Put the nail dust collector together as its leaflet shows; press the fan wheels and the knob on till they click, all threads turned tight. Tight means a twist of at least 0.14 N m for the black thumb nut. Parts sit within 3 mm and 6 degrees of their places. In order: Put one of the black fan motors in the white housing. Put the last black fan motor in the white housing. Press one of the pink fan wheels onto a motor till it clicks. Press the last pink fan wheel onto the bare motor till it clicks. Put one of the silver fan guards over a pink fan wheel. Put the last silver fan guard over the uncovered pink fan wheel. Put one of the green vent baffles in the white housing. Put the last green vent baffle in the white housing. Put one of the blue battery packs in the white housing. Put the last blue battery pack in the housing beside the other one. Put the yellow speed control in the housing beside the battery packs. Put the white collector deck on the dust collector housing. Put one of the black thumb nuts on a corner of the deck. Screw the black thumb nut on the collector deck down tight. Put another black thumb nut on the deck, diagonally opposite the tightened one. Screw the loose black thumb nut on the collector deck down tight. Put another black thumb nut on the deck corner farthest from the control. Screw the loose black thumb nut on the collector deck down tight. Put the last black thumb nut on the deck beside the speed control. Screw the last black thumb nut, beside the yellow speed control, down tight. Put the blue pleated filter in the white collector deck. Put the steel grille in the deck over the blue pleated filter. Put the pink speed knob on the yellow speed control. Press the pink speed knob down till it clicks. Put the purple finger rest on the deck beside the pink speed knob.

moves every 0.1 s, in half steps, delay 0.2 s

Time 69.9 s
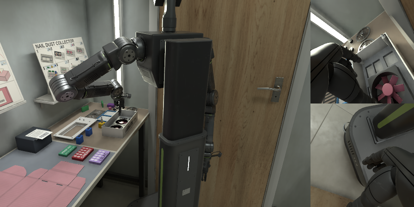C520 R588726551529582549458557429081t513490603i518589604m503590605r489590602l476588586e582606567 L453629567498600502495502400059t513509603i513412604m505464567r491466556l482467550e406570485

L501500504t500492501i500504500
L503500521500496500500t500486501i499509500
L503502544500492500500t500485501i500511500
L507502572500488500500t500488500
L507504597498484500500t500487500i500508499e523556582
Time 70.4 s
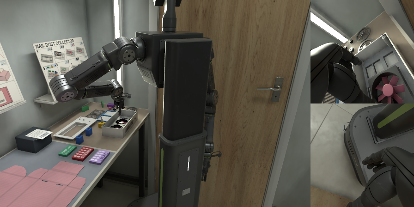C520 R588726551529582549458557429081t513490603i518589604m503590605r489590602l476588586e582606567 L453629568498600502496502400045t513500604i512422606m505463562r491466556l482467550e407572488

L509504614499480498500t500486500i500512500e531558599
L509504622499478498500t500488500i500512500e537556608
L510508624500478498500t500498500i500506500e545552608
L511516622500478500500t500497499i500505499m500500499r500500499e552546606
L509536612500478500500t500501500i500503500m500501500r501500500e557540595
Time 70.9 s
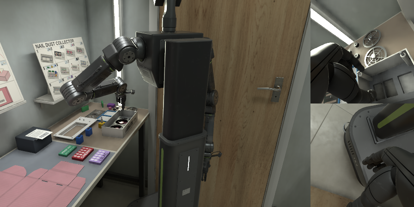C520 R588726551529582549458557429081t513490603i518589604m503590605r489590602l476588586e582606567 L455631589499600501509501400019t512482605i513437605m505463562r491466556l482467550e413584507

L508554593500480500500t500497500i500504500m500500501
L505564561500484500500t500500501i500501500m500500501
L504560532t501494499i501505499m500500499r500500499l500500499
L501540511t500498500i500501500m500500499r499500500l500500501
Lt500496499i500503500l499500500
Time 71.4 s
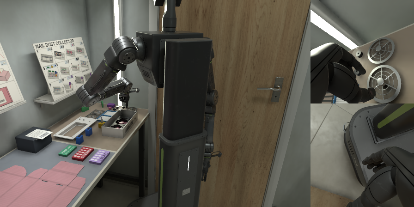C520 R588726551529582549458557429081t513490603i518589604m503590605r489590602l476588586e581606567 L456640609500600499522499403016t513481605i513441605m505464563r492466556l483467550e423591522

Lt500494499i500506499m500500498r500500498l500500499
L500502498t500499500i500501500m500500501r501500500l501500500
Lt500502501i500498501r500500501l501500501
Li499496501r500500501l500500501
L500510498
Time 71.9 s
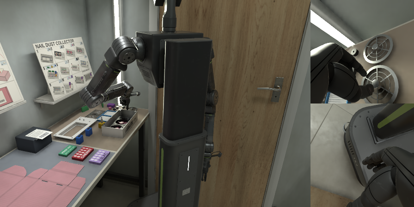C520 R588726551529582549458557429081t513490603i518589604m503590605r489590602l476588586e581606567 L456644610500600500523500403008t513475604i513446605m505464561r492466555l482467549e424592522

L500526498500498498500
L500538498t500501500
L500540498
L500530498502498500500
hold
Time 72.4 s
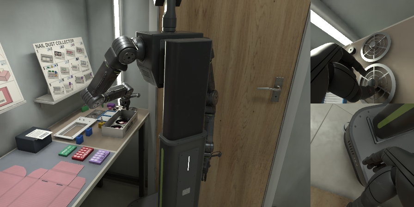C520 R588726551529582549458557429081t513490603i518589604m503590605r489590602l476588586e581606567 L456648610500600500524500403013t513479605i512443605m505464562r492466555l482467550e426593522

hold
hold
hold
Lt500496500i500504500
Lt500494500i500505500
Li501505500
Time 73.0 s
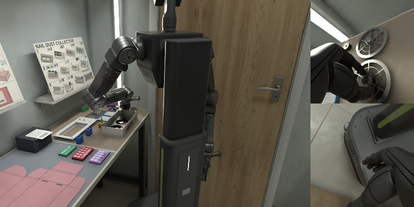C520 R588726551529582549458557429081t513490603i518589604m503590605r489590602l476588586e581606567 L456651610500600500525500403012t513478605i512443605m505464562r492466555l482467550e427594521

Lt500495500i501506500
Lt500495500i501505500
Lt500498499i500502499
Lt501494498i501506498m500500499r500500499l500500499
Lt501490496i501510496m500500497r500500497l501500498
hold
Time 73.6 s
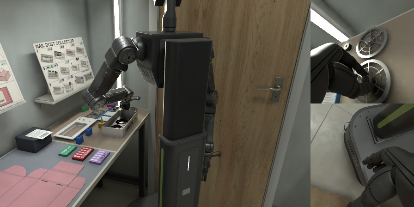C520 R588726551529582549458557429081t513490603i518589604m503590605r489590602l476588586e581606567 L456651610500600500525500403005t513473605i513448605m505464562r492466555l482467550e427594521

Li501510497m500500497l501500498
Lt501490497m500500497r500500498l500500498
Lr500500498l500500498
Lm500500497r500500498l500500498
hold
Lm500500497r500500498l500500498
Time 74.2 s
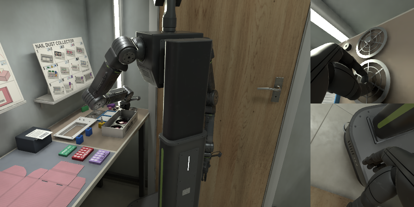C520 R588726551529582549458557429081t513490603i518589604m503590605r489590602l476588586e581606567 L456651610500600500525500403004t513473604i513449605m506463557r492466551l482467546e427594521

L500484498
L500462498
L499432496m500499498r500499498l500499499
L498406491500500502500e468476504
L496396468e461472492
L493402438497500503500e454470470
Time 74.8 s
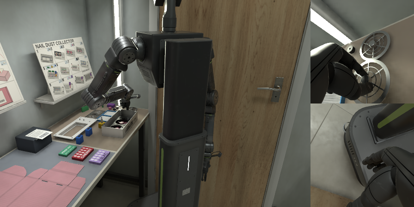C520 R588726551529582549458557429081t513490603i518589604m503590605r489590602l476588586e581606567 L456644610500600501525501403004t513473604i513449605m506463554r492466548l482467544e424592521

L489432404497498503500r499499499l500499499e456474437
L487470381497498503500e460476412
L486504369e465476394
L483524364497498503500e469470387
L483532364
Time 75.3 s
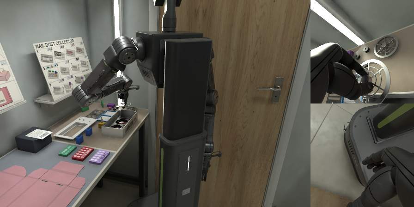C520 R588726551529582549458557429081t513490603i518589604m503590605r489590602l476588586e581606567 L454630595498600500526501403004t513472604i513449605m506462553r491465547l482465543e416587508

L485534364497498503500
L485534364
L486534369497500503500
L485530379497500503500
L487526394
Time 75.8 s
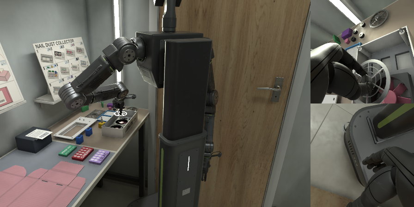C520 R588726551529582549458557429081t513490603i518589604m503590605r489590602l476588586e582606567 L451636567496600499527500404004t513472604i513449605m506462553r491465547l482465543e411577485

L491520413498500501500
L494516433498498501500
L497512456
L498506475
hold
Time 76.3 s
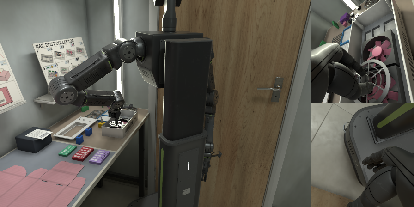C520 R588726551529582549458557429081t513490603i518589604m503590605r489590602l476588586e582606567 L448641547494600498528500404004t513472604i513449605m506462553r491465547l482465543e409568474

hold
L500500500
hold
Lt500490498i502510497r500499500
hold
hold
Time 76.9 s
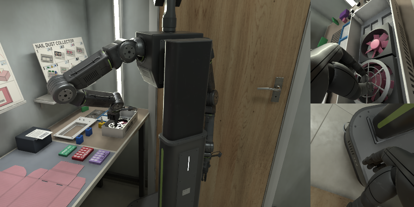C520 R588726551529582549458557429081t513490603i518589604m503590605r489590602l476588586e582606567 L448642545494600497528499404004t513472604i513449605m506462553r491465547l482465543e409567473

L501500502
hold
hold
hold
hold
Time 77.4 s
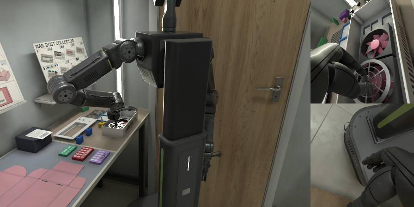C520 R588726551529582549458557429081t513490603i518589604m503590605r489590602l476588586e582606567 L448642546494600497528499404004t512472605i514449606m506462553r491464547l482465543e409568473

L500502498500498500500
L500508498500494502500
L500510498500492502500
L502512500
L503508503500496500500
L507506504
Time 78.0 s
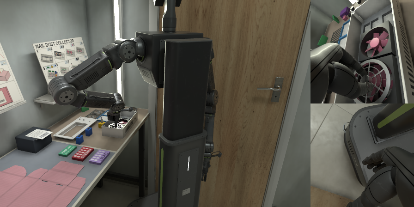C520 R588726551529582549458557429081t513490603i518589604m503590605r489590602l476588586e582606567 L448643545494600497531499405004t512472605i514449606m506462553r491464547l482465543e410569473

L507504504
L505502503501500496500
L502502500503500495500t502490497
L498504500504500491500
L499506498506500491500
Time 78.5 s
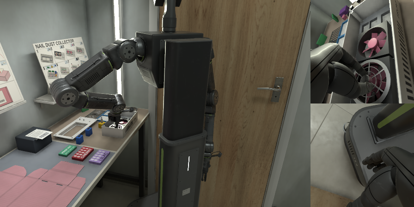C520 R588726551529582549458557429081t513490603i518589604m503590605r489590602l476588586e582606567 L449644546495600497532499405004t512472605i514449606m506462553r491464547l482465543e411571474

L497504497504500493500
L499502498503500495500
hold
hold
hold
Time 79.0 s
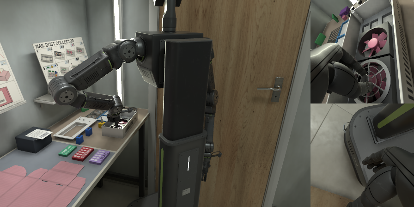C520 R588726551529582549458557429081t513490603i518589604m503590605r489590602l476588586e582606567 L449645546500600500532500405004t513472605i514449606m506462553r491464547l482465543e410568473

Lt501492497i501508497
Lt500497499i500503499
Lt500501500i500499500
Lt500501500i500499500
Lt500502500i500498500
Lt500502500i500498500
L500500500t500506500i500495500m500500501r500500501l500500501
Lt500504500i500497500m500501505r500500503l500500502
Li499498500m500502506r500501503l500501503
Lm500501506r500502505l501502505
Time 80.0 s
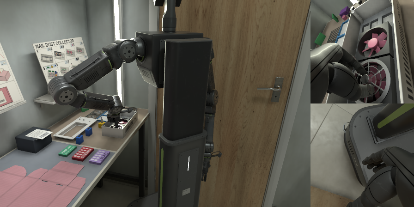C520 R588726551529582549458557429081t513490603i518589604m503590605r489590602l476588586e582606567 L449645546500600501532500405012t513478605i513443606m506463554r491464548l482465544e410568473

Lm500500505r500501504l500501503
Lm500500502r500500503
Lm500500502r500500502l500500501
Lr500500502l501501502
hold
Lr500500501
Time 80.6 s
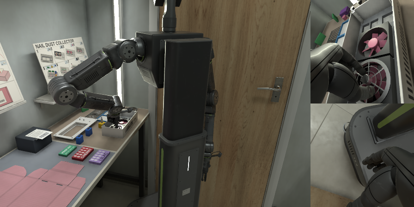C520 R588726551529582549458557429081t513490603i518589604m503590605r489590602l476588586e582606567 L448645546500600501532500405012t513479605i513443606m506464562r492466555l482467549e410568473

Ll500500501
L500490500
L500470500
L504448509
L507430531e483486518
L511432563500502500500
L515454595500504500500
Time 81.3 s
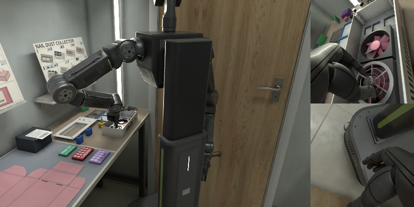C520 R588726551529582549458557429081t513490603i518589604m503590605r489590602l476588586e582606567 L449640547500600501532500405012t513479605i513443606m506464562r492466555l482468550e408566473

L520480616
L522498627500504500500
L523504631500504500500
L525506632
L524506634500504500500
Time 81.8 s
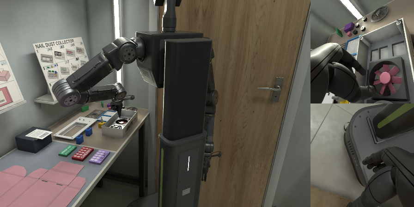C520 R588726551529582549458557429081t513490603i518589604m503590605r489590602l476588586e581606567 L452633567500600500530500405012t513479605i513443606m506464562r492466555l482468550e412580489

L524506634502504500500e537546616
L522506633502504500500
L523506631502504500500
L523508631
L523508631502502500500
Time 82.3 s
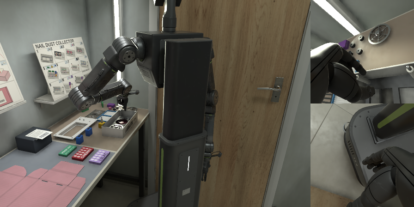C520 R588726551529582549458557429081t513490603i518589604m503590605r489590602l476588586e581606567 L456635592500600500528500404012t513479605i513443606m506464562r492466555l482468550e418589508

L521510629502502500500
L520516625502504500500
L518526608
L514538578
L507540545e530498538
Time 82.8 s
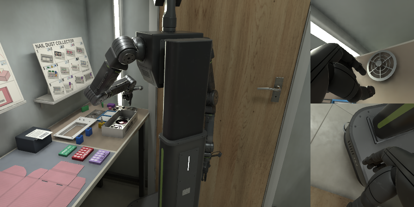C520 R588726551529582549458557429081t513490603i518589604m503590605r489590602l476588586e581606567 L460637620500600499525499403012t513479605i513443606m506464562r492466555l482468550e428591532

L501528519
L499516504
L499504498502500500500
hold
hold
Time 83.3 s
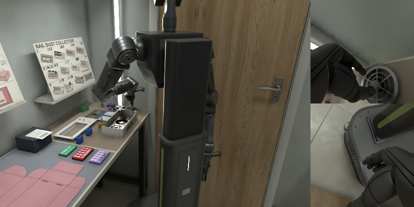C520 R588726551529582549458557429081t513490603i518589604m503590605r489590602l476588586e581606567 L462644631500600500524500403012t513479605i513443606m506464562r492466555l482468550e435591540

L500500498
L500502498
L500516498
L499532498
L499540498
L500538498
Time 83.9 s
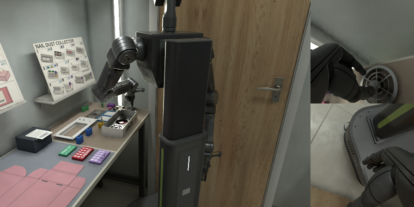C520 R588726551529582549458557429081t513490603i518589604m503590605r489590602l476588586e581606567 L462645631500600500524500403012t513479605i513443606m506464562r492466555l482468550e435591540

L500526498
hold
hold
hold
Li500499500
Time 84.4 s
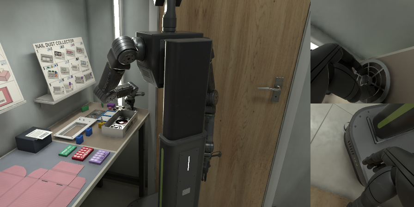C520 R588726551529582549458557429081t513490603i518589604m503590605r489590602l476588586e581606567 L462651631500600500524500403012t513479605i513443606m506464562r492466555l482468550e437592540

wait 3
L499498498
hold
hold
L501482496
L501464496
L500456498
L499458498
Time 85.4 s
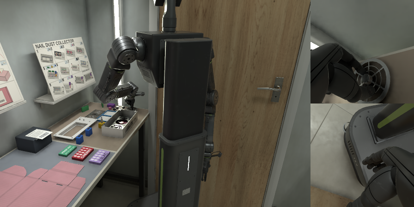C520 R588726551529582549458557429081t513490603i518589604m503590605r489590602l476588586e581606567 L462649630500600500524500403013t513479605i513442606m506464562r492466555l482468550e436592540

L499472498
L500484498
hold
hold
hold
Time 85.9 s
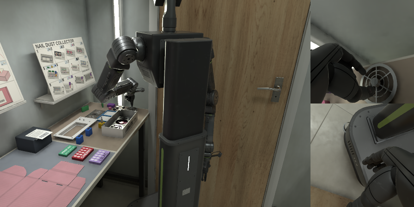C520 R588726551529582549458557429081t513490603i518589604m503590605r489590602l476588586e581606567 L462644630500600500524500403013t513479605i513442606m506464562r492466555l482468550e435591540

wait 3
L500510500500498500500
L500522502
L500532502
L500532502
L498528500
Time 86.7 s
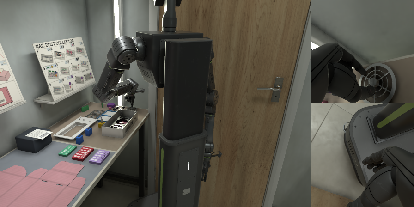C520 R588726551529582549458557429081t513490603i518589604m503590605r489590602l476588586e581606567 L462647631500600500525500403013t513479605i513442606m506464562r492466555l482468550e436592540

L498522500
hold
hold
hold
L500500498
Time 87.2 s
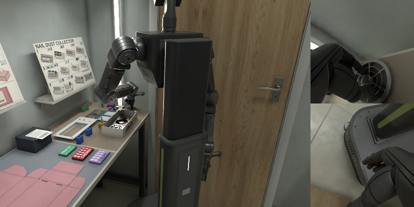C520 R588726551529582549458557429081t513490603i518589604m503590605r489590602l476588586e581606567 L462651631500600500525500403013t513479605i513442605m506464562r492466555l482468550e438593540

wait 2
Lt500497500i500503500
Lt500494500i500506500
hold
Lt500495500i501506500
Lt500495500i501506500
Lt500498499i500504499
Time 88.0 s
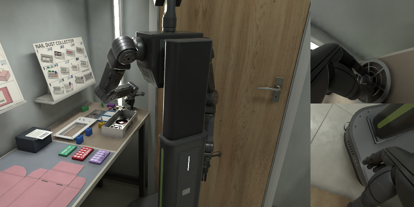C520 R588726551529582549458557429081t513490603i518589604m503590605r489590602l476588586e581606567 L462651631500600500525500403005t513474605i513447606m506464562r492466555l482468550e438593540

Lt501493497i501507497m500499499r500500499l500500499
Lt501490496i502510496m500500497r500500497l501500498
hold
Lt501490497m500500497l501499498
Lm500500497r500500498l501500498
Li501510497r500500498
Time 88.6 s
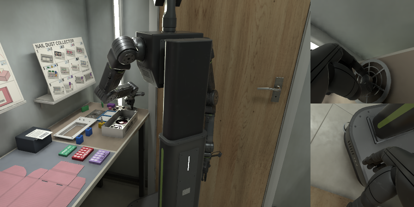C520 R588726551529582549458557429081t513490603i518589604m503590605r489590602l476588586e581606567 L462651631500600500525500403003t513472604i514449605m506464559r492466553l483467548e438593540

Lm500500497r500500498l500500498
hold
Lm500500497r500500498l500500498
L500488498
L499466498e485490502
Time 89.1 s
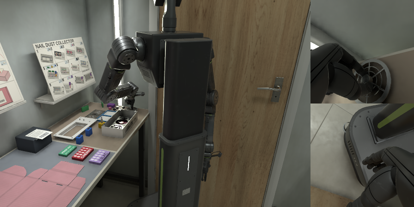C520 R588726551529582549458557429081t513490603i518589604m503590605r489590602l476588586e581606567 L462651631500600500525500403004t513473604i514449605m506463555r492466550l482467545e438593540

L499438489m500499499r500499498l500499499e472486497
L496412476500500502500e460484488
L492404451499498504500e452486471
L488414417
L485436389497496503500
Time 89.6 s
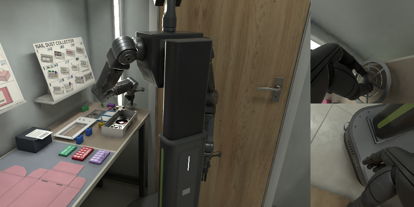C520 R588726551529582549458557429081t513490603i518589604m503590605r489590602l476588586e581606567 L461639628499600500526500403004t513473604i514449605m506463553r492465548l482466544e432591538

L483462370
L481480361497498503500
L480490359497498503500
L480494357497496503500e452482389
L480494357495496503500
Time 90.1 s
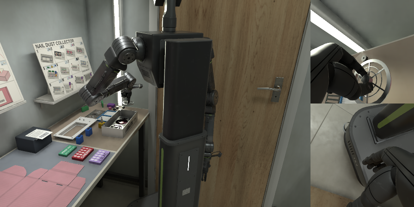C520 R588726551529582549458557429081t513490603i518589604m503590605r489590602l476588586e581606567 L458630603497600500528501404004t513473604i514449605m506463553r492465548l482466544e421590519

L482500357
L481510361497498503500
L484526376497498503500
L488544400497498503500
L493554430497498503500
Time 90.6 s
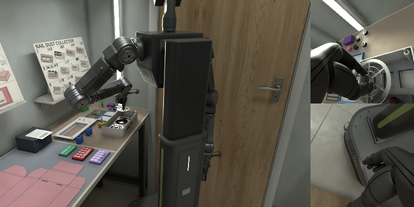C520 R588726551529582549458557429081t513490603i518589604m503590605r489590602l476588586e581606567 L454631575495600498530500405004t513473604i514449605m506463553r492465548l482466544e413584495

L496556460
L499546481
hold
Lt502490498r499499499l500499499
hold
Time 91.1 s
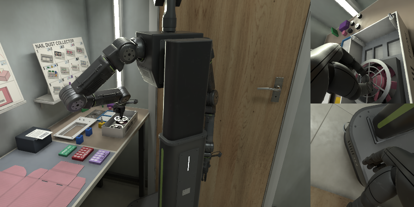C520 R588726551529582549458557429081t513490603i518589604m503590605r489590602l476588586e581606567 L453641566493600497531499405004t513473604i514449605m506463553r492465548l482466544e414582488

hold
hold
hold
hold
L502500500
hold
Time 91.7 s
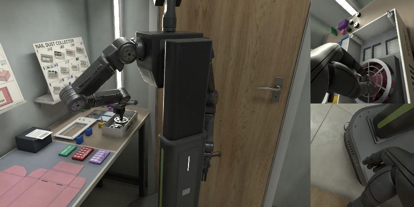C520 R588726551529582549458557429081t513490603i518589604m503590605r489590602l476588586e581606567 L453641566493600497531499405004t514472605i513449605m506463553r491464547l482465543e414582488

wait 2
L502502500
L502506500496500499500
L500510500
L500510500496500501500
L502510500
L505506503
L507504504
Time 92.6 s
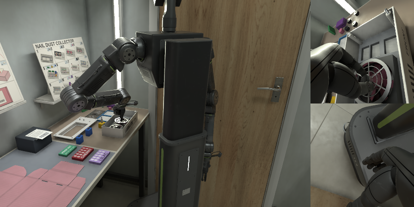C520 R588726551529582549458557429081t513490603i518589604m503590605r489590602l476588586e581606567 L453643566493600495530497405004t514472605i513449605m506463553r491464547l482465543e415584489

L507502504501500496500e499500506
L504502501503500495500e494494500
L500504498504500491500
L499504498506500491500
L497504497504500491500
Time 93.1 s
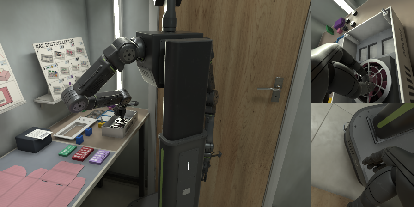C520 R588726551529582549458557429081t513490603i518589604m503590605r489590602l476588586e581606567 L454644567495600496531497405004t514473605i513449605m506463553r491464547l482465543e415583489

L497504497
L499502498503500497500
L499502498
hold
hold
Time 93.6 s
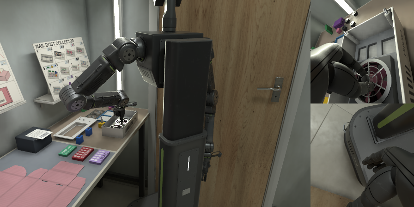C520 R588726551529582549458557429081t513490603i518589604m503590605r489590602l476588586e581606567 L453645566500600498530499405004t514473605i513449605m506463553r491464547l482465543e414582487

hold
Lt500495499i500505499
Lt499500500i500501500
Lt500501500i500499500
Lt500502500i500499500
Lt500502500i500498500
Lt500503500i500497500
Lt500505499i500495499m500500503r500500502l500500502
Lt499504499i499497499m500500505r500501503l500501503
Lt499502500r500502506l500502505
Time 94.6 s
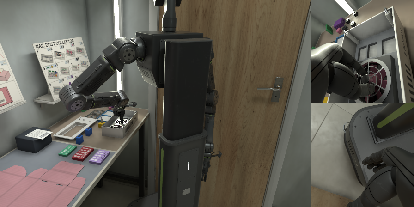C520 R588726551529582549458557429081t513490603i518589604m503590605r489590602l476588586e581606567 L453645566500600499530499405010t514477605i513445606m506463554r491464547l482465543e414582487

Lm499500505
Li500499501m499501504r500500503l500500503
Li500498501r500500502l501500501
Lm500500502l501500501
Lm500500502r500500502l501500501
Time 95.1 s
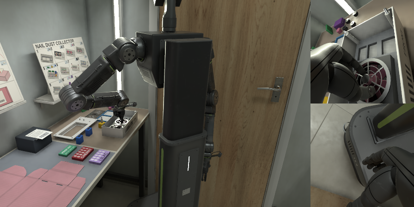C520 R588726551529582549458557429081t513490603i518589604m503590605r489590602l476588586e581606567 L453645566500600499530499405013t513479605i513443605m505464561r491466554l482467549e414582487

hold
Ll500500501
L500496500
L500478502
L496458509500500502500
L486440530499500506500
L474434553496500509500i500501500
L459448582497500512500
